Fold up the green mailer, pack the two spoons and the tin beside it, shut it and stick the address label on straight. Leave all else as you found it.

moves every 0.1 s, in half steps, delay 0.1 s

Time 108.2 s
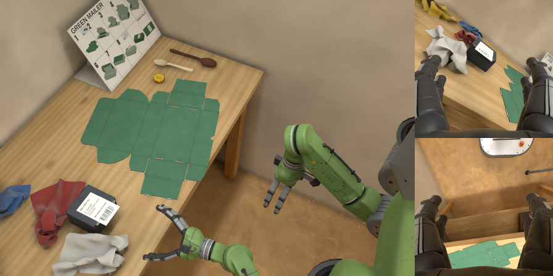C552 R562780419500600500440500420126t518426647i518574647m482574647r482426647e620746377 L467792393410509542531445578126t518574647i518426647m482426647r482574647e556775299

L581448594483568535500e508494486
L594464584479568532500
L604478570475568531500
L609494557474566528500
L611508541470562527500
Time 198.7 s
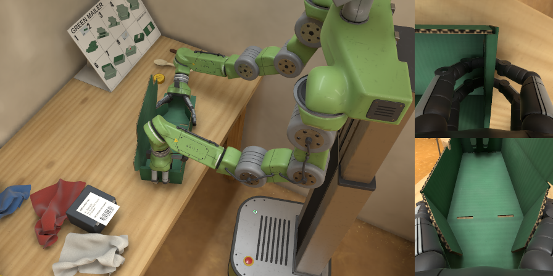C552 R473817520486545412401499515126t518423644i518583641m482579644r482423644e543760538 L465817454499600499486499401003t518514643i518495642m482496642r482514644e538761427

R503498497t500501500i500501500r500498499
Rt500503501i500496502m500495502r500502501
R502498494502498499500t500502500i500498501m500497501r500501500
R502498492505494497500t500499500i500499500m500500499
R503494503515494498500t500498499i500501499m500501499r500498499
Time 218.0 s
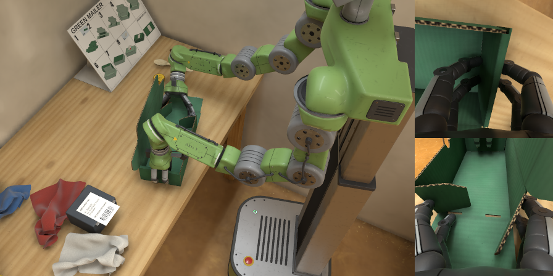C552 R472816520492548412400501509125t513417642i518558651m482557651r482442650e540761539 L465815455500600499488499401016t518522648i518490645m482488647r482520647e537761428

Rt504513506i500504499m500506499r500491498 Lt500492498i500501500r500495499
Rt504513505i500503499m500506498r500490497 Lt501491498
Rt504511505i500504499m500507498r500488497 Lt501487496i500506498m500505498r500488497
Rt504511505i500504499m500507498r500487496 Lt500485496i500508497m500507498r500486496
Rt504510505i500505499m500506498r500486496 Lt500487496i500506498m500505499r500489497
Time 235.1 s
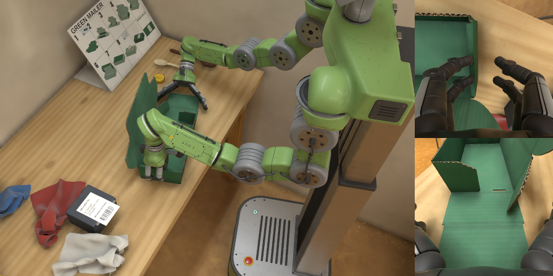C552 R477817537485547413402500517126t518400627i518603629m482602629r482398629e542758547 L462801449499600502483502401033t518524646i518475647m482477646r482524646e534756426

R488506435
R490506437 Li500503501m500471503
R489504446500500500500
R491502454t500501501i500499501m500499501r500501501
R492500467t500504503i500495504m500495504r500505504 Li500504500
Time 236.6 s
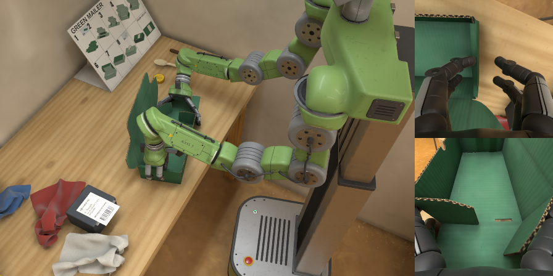C552 R474817518485547413402500517126t518410635i518588638m482588638r482412638e547764536 L462801450500600501483501401029t518524646i518479646m482459649r482524646e534756426

R502498499t500508504i500490504m500491504r500510504 Li500499501
Rt500507504i500490504m500492504r500509504 Li500498501
Rt500506503i500491504m500492503r500510504 Lm500502500
Rt500510505i500486506m500487505r500515506 Li500497502
Rt500510505i500487506m500486506r500517507 L503512495m500501500
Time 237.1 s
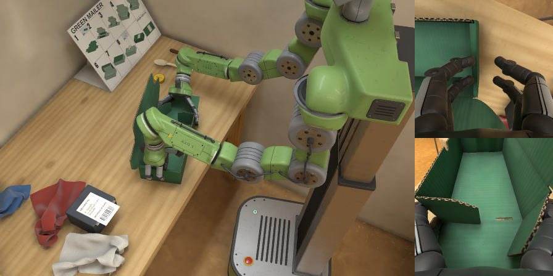C552 R474817519485547413401500517126t518418640i518580641m482578642r482420641e546763536 L462802450500600500483500401029t518524646i518479646m482475647r482524646e534756426

Rt500508504m500486505 L503516495i500496502
Rt500504502i500495503m500492503r500510504 L503522495
R499500496t500501501i500498502m500496502r500506503 L503526495i500495503
Rm500494503r500507503 L504528493i500494504
Rt500502502i500493503m500491504r500509504 L504526493i500493504
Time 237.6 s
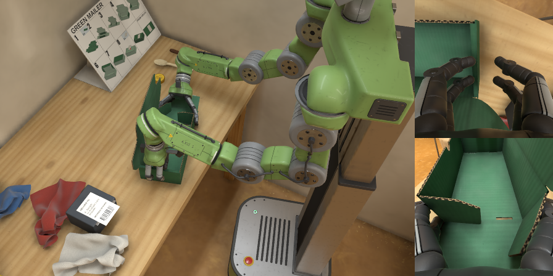C552 R474817519485547413401500517126t518420642i518580642m482578643r482421642e546763536 L462802450500600501483501402028t518524646i518479644m482476647r482524646e534756426

Rt500506503i500487505m500485505r500515505 Li500492505
Rt500508503i500485505m500483505r500518506 Li500491505
Rt500509503m500483505r500519506
Rt500505502i500492503m500489504r500513505 Li500490506
Rt500501500i500498501m500493502r500508503 Li500489506
Rt500499500i500502500m500498501r500504502 L504514493
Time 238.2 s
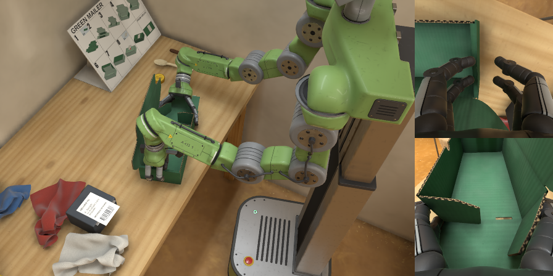C552 R474817519485547413401500517126t518419642i518578643m482577644r482421643e546763536 L462802450500600501482501402029t518524646i518479645m482476647r482524646e534756426

Ri500502500m500498501 L506494493i500488506
L508476502t500503500i500484505m500497500r500503500
Rt500503501i500494502m500492503r500510504 L508460519i500491501
Rt500508503i500486505m500484505r500517506 L510464548t500504500i500501497m500496500r500504500
Rt500509503i500485505m500482505r500520506 L519492586t500504500m500496500r500504500
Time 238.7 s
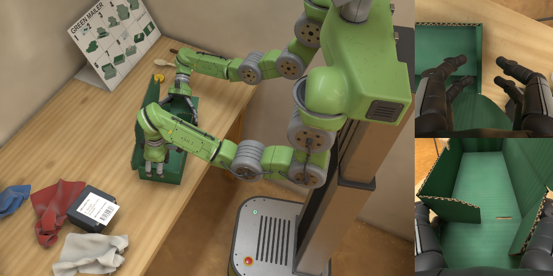C552 R473817519485547413401500517126t518418641i518581642m482578644r482420643e546763536 L463798451500600500483500401044t518526647i518465650m482474647r482526646e534753427

Rt500508503m500482505 L521520609t500504500i500503497m500496500r500504500
Rt500504502i500493503m500487504r500514505 L519546608t500505500i500498499m500495500r500505500
Rt500501501i500498501m500492503r500509503 L515564587t500504500m500496500r500504500
Rt500500501i500501499m500496501r500506502 L511574554t500504500i500496500m500495500r500505500
Rt500499500i500503499m500499501r500504502 L508572525t500503500
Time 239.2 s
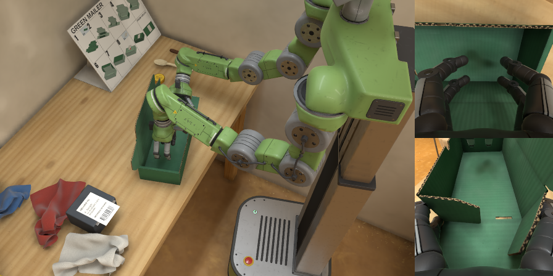C552 R474817519485547413401500517126t518419642i518579643m482577644r482421643e547763536 L468806476500600499483499402049t518533647i518467647m482468647r482532646e533754436

Rm500501500r500502501 L504564507
Ri500502500r500501501 L502552499m500499500
Rt500502501i500496502m500494502r500506503 L501542498
Rt500510504i500486506m500488504r500512505 L501532498
Rt500513505i500481507m500484505r500517506 L503530495
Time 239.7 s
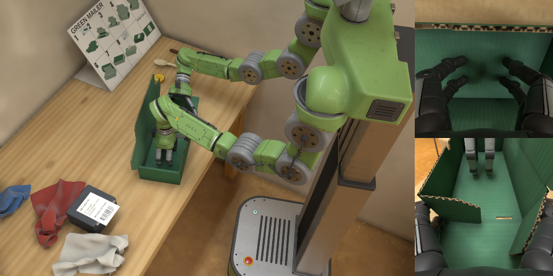C552 R474817519485547413401500517126t518418642i518581642m482578643r482421643e547763536 L468819479500600500482500402052t518535647i518466646m482466646r482535646e533758437

Rm500483505 L503534495i500498501
Rt500508503i500482506m500482505r500516504 Lm500498501r500499501
Li500497501
L502534492i500497502
Rt500504501i500490504m500490503r500508503 Li500496502m500497502
Rt500501500i500494502m500495502r500504501 Lr500498502
Rt500499499i500497501m500497501r500501500 Li500496502m500496502
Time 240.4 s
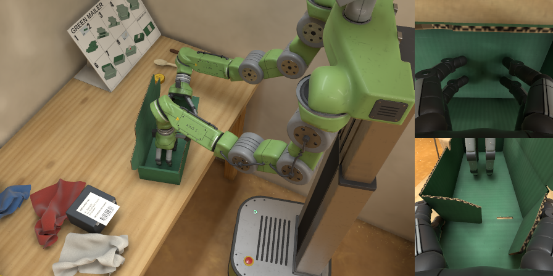C552 R474817519485547413401500517126t518421643i518580642m482578643r482423643e546763536 L468820479499600500482500402053t518535646i518467646m482466646r482536646e533759438

R498500501i500498501m500498501r500501500 Lt500500501
R496500507502500501500t500501501i500499501m500499501r500501501 Li500495503
R498498522513500499500t500500501i500500501m500500499r500500501
R502494540530500495500t500499500i500501500m500501499r500499501
R504490549543500493500t500499500i500504498m500501501r500498500 Lm500496501
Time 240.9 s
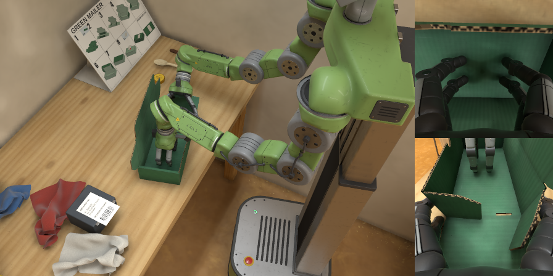C552 R474816522485552416401499517126t518420643i518581642m482578643r482422643e546763537 L468819479499600500482500402052t518534647i518466646m482466647r482535646e533759438

R502488546548500492500t500505503i500494503m500497502r500504502 Li500495502
R501488535544500491500t500516506i500478508m500480507r500521506
R498488522537500493500t500504502i500497502m500499501r500503502
R497492512526500494500t500500501i500498502m500499502r500501501 Lt500502500i500494502
R497498505i500501500m500502499r500497499 Lm500495501
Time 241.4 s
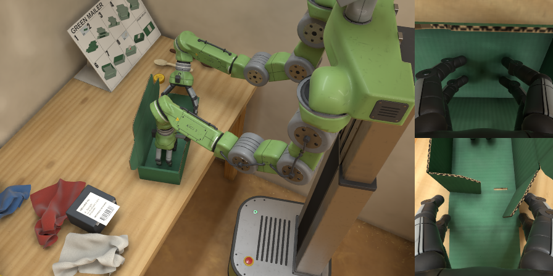C552 R476814532488578439402499518123t518430647i518570647m482569647r482433648e550762533 L468819479499600500482500402052t518534647i518466646m482466647r482535646e533759438

Rt500504500i500493501m500494500r500505500
R497504503501500498500t500505500
Rt500509500i500495500m500495500r500505500
R495502503t500504500i500495500m500495500r500504500 Li500494502r500500501
Rt500508500i500495500m500494500r500504500 Lt500502501
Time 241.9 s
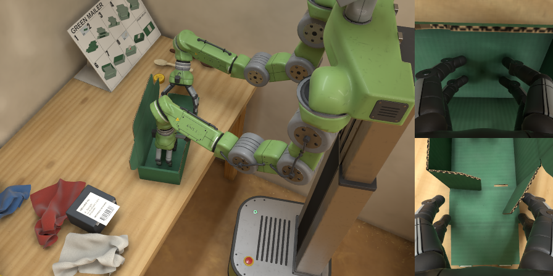C552 R476813533490582443402500518117t518433647i518567647m482567646r482434647e550762532 L468819479499600501482500402053t518535647i518466646m482465647r482535646e533759437

R495502503t500507500i500495500m500495500r500504500
Rt500509500i500496500m500495500r500508500 Li500493502m500495501
Rt500507500i500496500m500495500r500504500 Lr500501502
R498502501t500501500i500495500m500495500r500504500
Rt500499500i500495500m500495500r500504500
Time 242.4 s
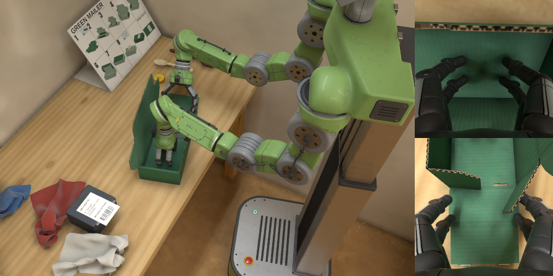C552 R476813533490582443402500518099t518444647i518560647m482558646r482442647e550762532 L468819479499600500482500402053t518535647i518466646m482465647r482534647e533759438

Rt500499500i500495500
Rt500502500
Rt500504501i500491501m500491501r500508501 Lt500502500m500494501
Rt500512501i500479501m500479500r500520500 Li500492502
R494502498t500521500i500467498m500467497r500532498 Lr500502501
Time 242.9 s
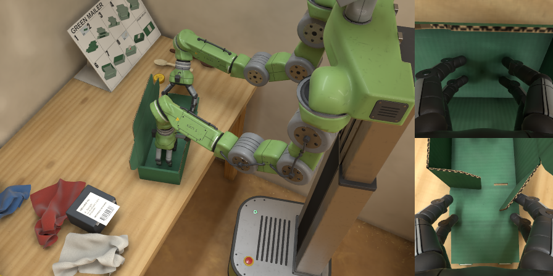C552 R476813533490582443402500518094t518445647i518555647m482553647r482446647e550762532 L468819479499600500482500402053t518535647i518466646m482465647r482534647e533759438

R495502495t500531496i500455490m500456489r500544490
R496504493t500519497i500471494m500473494r500527494
R496504493t500489500i500522501m500523503r500478502
R494502492t500491501i500526505m500524506r500477505
R494502492t500489501i500534503m500525504r500475503
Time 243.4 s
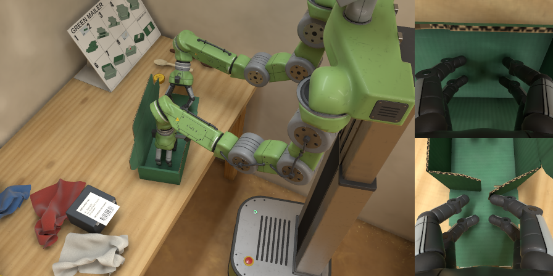C552 R476813532490582443402500518046t518465646i518526646m482525645r482475646e550762532 L468819479499600501482500402054t519535647i518465646m482465647r482534646e533759437

R494502492t500504500i500512501m500502500r500498500
R494504490t500500501i500509500m500502500r500498500 Li500491503r500503502
R494504490t500504500i500504500m500497500r500504500
R495504486t500505499i500490499m500491499r500508499
R494502484i500488500
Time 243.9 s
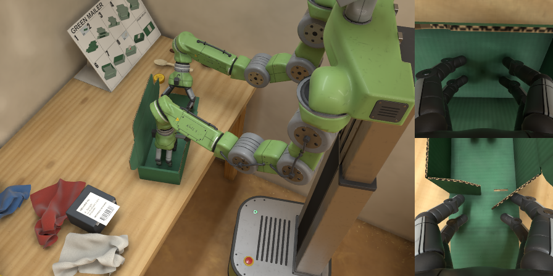C552 R476814530490582443402500518069t518464647i518549647m482536646r482464647e550762531 L468819479499600501482500402054t519536647i518466647m482465647r482535647e533759437

R494502484t500506499i500486499m500491499r500509499
R492502475504498499500t500507499i500486499m500491499r500509499
R487504453513498497500t500508499i500486498m500491498r500510498e505512472 Li500490502r500503501
R485504438524500496500i500490499r500507499e506514462
R487504439531500494500t500499500i500497500m500502500r500498500 Lm500495500
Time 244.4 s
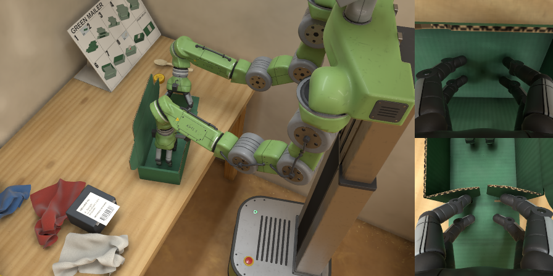C552 R474814522491585449402500517040t518475645i518531645m482521645r482478645e551763528 L468819479499600501482501402054t519536647i518466647m482464647r482535647e533759437

R490500452533500494500t500492501i500503501m500511502r500490502 Lt499500499
R494500469528500495500t500486502i500510502m500518503r500483502 Li500489502
R494500482519500497500t500493502i500504502m500509502r500491502 Lt499500500m500497500r500504502
R494500490511500499500t500491501i500509501m500509501r500491501 Lt500500501
Ri500506500m500503500r500496500
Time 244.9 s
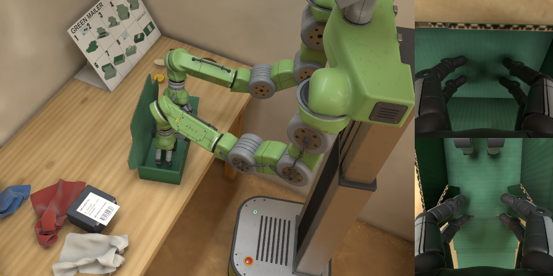C552 R473813514494595470402500517053t518465647i518534647m482534647r482466647e551764520 L468819479499600501482501402055t518536646i518465646m482462646r482534646e533759437

R497502497502500499500t500488500i500512500m500509500r500491500 Lt501499500m500500501
R496502499502500499500t500486499i500515499m500510500r500490500 Lt501499500r500505502
R496502501t500487499i500514499 Lm500501501
R497502512492500500500t500496499i500504499m500499499r500501499 Lm500502500
R499504527477500502500t500512500i500484499m500484498r500516498
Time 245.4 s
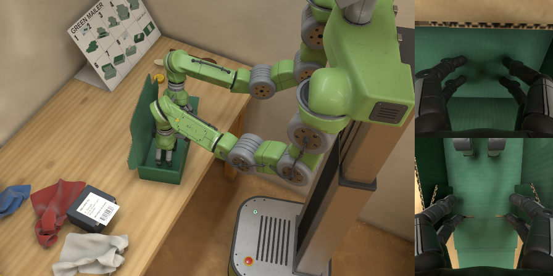C552 R473813513495596472402500518080t518451646i518547647m482544647r482456647e551764519 L468819479499600501482501402054t518535646i518465646m482462647r482534646e533759437

R504504547466500505500t500528497i500463494m500465493r500535493 Lm500503500
R507502568463500507500t500538492i500450484m500453484r500547484
R511500585465500507500t500538487i500452478m500455479r500545479 Li500489502m500504500r500506502
R512498596472500505500t500494503i500514505m500516506r500484506 Lm500505500
R508498579483500502500t500478507i500533512m500529509r500471509
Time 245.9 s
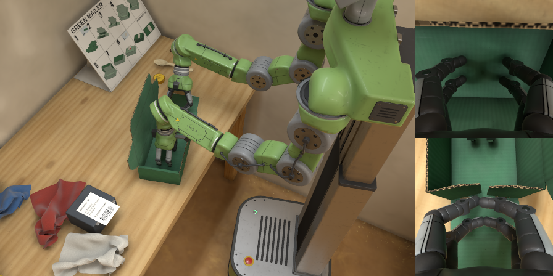C552 R476813526490585448402499517000t518488639i518501634m482505637r482495637e551763528 L468819479499600501482500402054t519535647i518466646m482462647r482535646e533759437

R502500540m500528508r500472508 Lm500506500
Ri500517503 Li500487502
R497502497500500500500
Li500486503m500506500
Lt500499500
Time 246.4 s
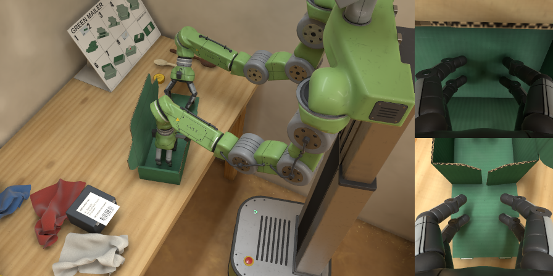C552 R477812536489580441402499517051t518466647i518533646m482533646r482466646e550761534 L468819479499600501482500402053t519535647i518466646m482464647r482535646e533759438

L496502499500500500500m500506500
hold
Lm500499500r500503501
R502498499 Li500497500m500497500r500498499
Li500500499m500496500r500497499
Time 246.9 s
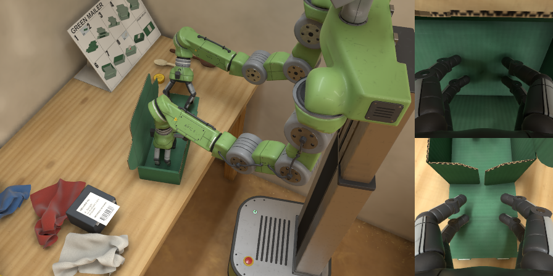C552 R476813536489580441402500517052t518466646i518534646m482534646r482466646e550761534 L466819479499600501482501402062t519535647i518457649m482468647r482539648e533759437

Li500501499r500496499
R506498500 Li500503499
R508498500 Li500505499
Lt500501500i500506499
Li500507499r500498499
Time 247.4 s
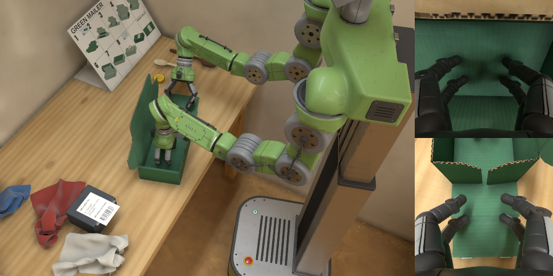C552 R478812536489580441402500518052t518466646i518534646m482534646r482466646e551761534 L467819479499600501482501402060t519535647i518458647m482465647r482536647e533759437

Li500507500
Li500506500
Li500506500r500499500
L503504497r500500501
R503498497 Li500505500
R505496495 Li500505500
Lr500501500
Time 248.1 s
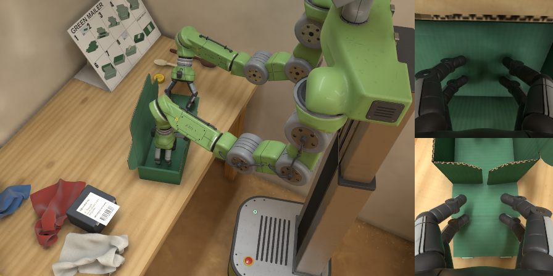C552 R478812536489580441402500518052t518466646i518534646m482534646r482466646e551761534 L467819479499600501482501402055t519535647i518465646m482465647r482534647e533759437

hold
hold
R503496511504490516500t500505500i500495500m500495500r500505500 L503512495
R505492528510482532500 L503518495i500502500
R507492543518472550500t500505500 L503526495
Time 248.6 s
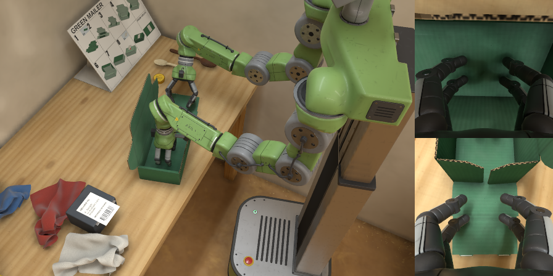C552 R478812537488580441401496515050t518467646i518533646m482533646r482467646e552762534 L467819479499600501482501402053t519535646i518466646m482465647r482535646e533759437

R504492555524464560500t500505500i500495500m500495500r500505500 L503532495i500501501
R503498561531462564500t500504500i500495500m500495500r500505500 Lt500499501
R498502562535462565500t500504499i500493499m500494499r500506499
R499508560540462562500t500514496i500480494m500480494r500520494 Li500500501r500500501
R495510559543464559500t500503499i500496499m500496499r500504499
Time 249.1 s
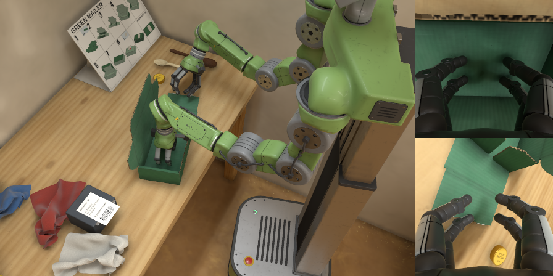C552 R479810551462579452417448480035t518475646i518525646m482525646r482475646e561769533 L467819480498600501482500402053t519536646i518467646m482466646r482535646e532759438

R496512548539472547500t500497501i500504501m500504501r500496501 Lt499498501i500499502
R495510534531480533500i500510503m500510503r500490503
R495506517518490517500 Lm500499501
R497502505507496506500
Lt499498500i500498502
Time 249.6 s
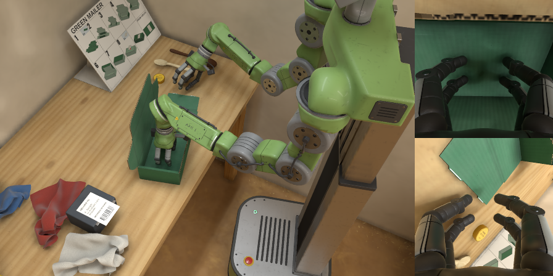C552 R478812563443574464448434446033t518475646i518524646m482524646r482476646e567773531 L467819480499600500482500402053t519536647i518466646m482465646r482535646e532759438

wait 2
Li500497502m500498500r500501501
R494502498 Lt499498500
R492504500
Li500497502
Li500496502
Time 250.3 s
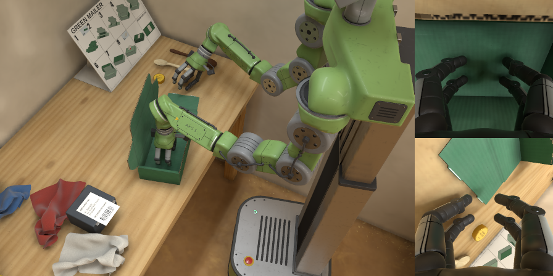C552 R478812563443574463448434446033t518475646i518524646m482525646r482475646e567773532 L467819480499600501482500402053t518535646i518466646m482465647r482535646e532759438

hold
Lt499498501m500500501
R497504497
R495520488
R495532480 Lt500498500i500495502
R496526476 Lr500502501
R494510476
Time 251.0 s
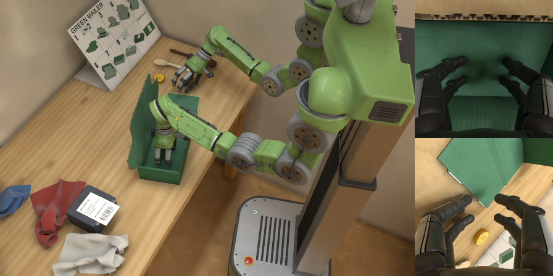C552 R478815561443574463448434446033t518475646i518524646m482525646r482475646e568774530 L467819479499600501482500402053t518535647i518466646m482464647r482535647e532759438

R492504475
R493506473 Li500494502
R493508473
R494508474 Lm500500499
R494504474t502506500 Li500492502
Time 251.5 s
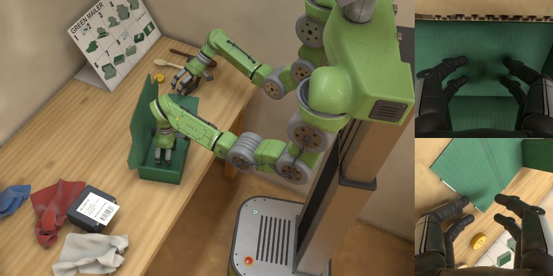C552 R477815558443574465449435444038t517470647i518524646m482525646r482475646e569775528 L467819480498600501482500402053t518536647i518467646m482465647r482536647e532759438

R494494476t502508500 Lm500499500
R494480476t504511499 Lt500496500i500491502
R494464476t504515498 Li500490503r500500501
R493450471t505518497 Lr500499501
R493444465t504520496 Lt500495500i500489503
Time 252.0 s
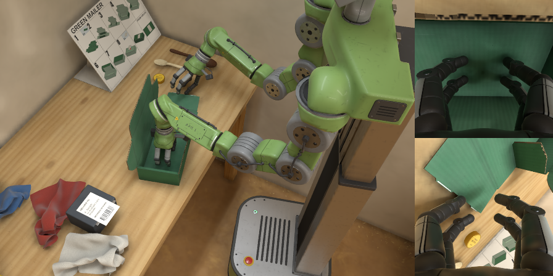C552 R477810556444575465449435443044t516465648i518524646m482525646r482475646e569774527 L467819479498600500482500402052t518536647i518468646m482465646r482537647e532759438

R489440456t504519496 Li500488503
R488440451 Li500487503r500498501
R486440449
R488446458t501501500
R496456501t500498500 Li500488502
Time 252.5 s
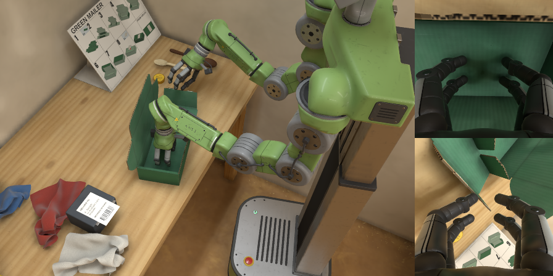C552 R475794545444574464448434445024t521485644i518524646m482525646r482475646e569772525 L466819479499600501482500402052t518534647i518466647m482465647r482534647e532759438

R503474544t500496501
R505504559t498495501 Lr500501501
R506532555t498493501 Li500487502
R506546549t498494501 Lt500498499
R505542543
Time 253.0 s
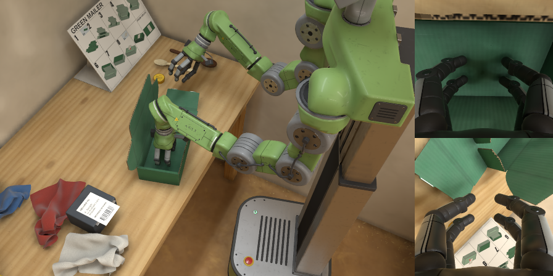C552 R476789551443574463448434446028t520480645i518525646m482525646r482475646e567770529 L466819479498600501482500402052t518534647i518466646m482465647r482534647e532759438

R502526525
R499510510 Lt500501500i500486502
Lt500502501r500500501
Lt500503501i500485503
R496506499502498499500
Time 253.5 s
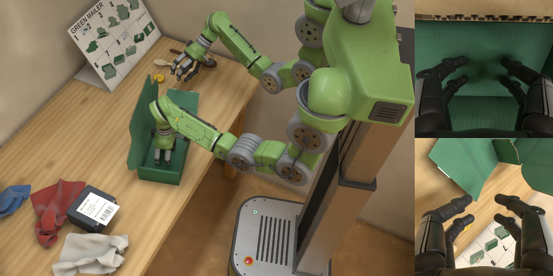C552 R477796559443574463448434446033t519475646i518525646m482525646r482475646e566770531 L467819479498600501482501402050t518533646i518467646m482465647r482536646e532759438

R496528499509490490500 Li500484503
R498548499515482483500 Lt500503501
R498558499520476480500 Lt500504500i500483502r500499501
R499558498520478480500 Li500482502
R498556491512486487500 Lt500505501
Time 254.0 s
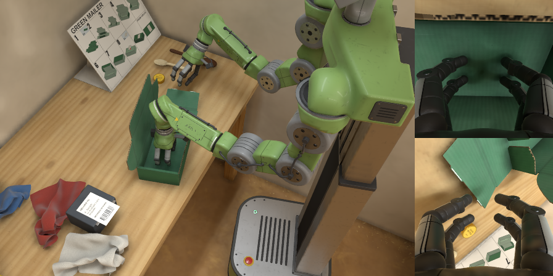C552 R478804559455582465450444435033t519475646i518525646m482525646r482475646e563770532 L467819479498600501482501402050t518533646i518467646m482465647r482536646e532759438

R496548484 Li500481502
R493532471498498501500 Li500481502r500499501
R492510459497500503500 Li500480502
R489482446500496500500
R488460437503490497500t500497500i500503500m500503500r500497500e494498484
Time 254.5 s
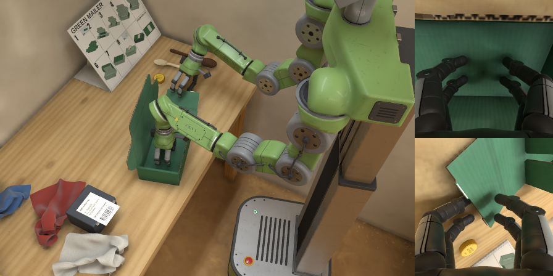C552 R477814553461585465452448429033t519475646i518525646m482525646r482475646e563771530 L467819479498600501482500402052t518535647i518467646m482465647r482536647e532759438

R488444435502478492500e477490494 Li500479502r500498501
R489440433499468489500t500496500i500504500m500504500r500496500
R490446429497460489500t500496500i500504500m500504500r500496500 Li500479502m500501500
R492458421495456488500t500496500i500504500m500504500r500496500 Li500478502
R492466419494456490500t500495500i500505500m500505500r500495500
